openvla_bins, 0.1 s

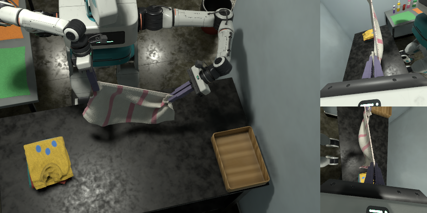R -247 -76 1598, 17 72 68, 10 67 -74, 3. L 47 -36 1768, -79 49 36, -26 -81 52, 5. Base. Camera 1882, 7 -43 -90

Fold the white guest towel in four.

133 125 122 126 126 131 0 123 132 133 128 125 131 0 128 128 128
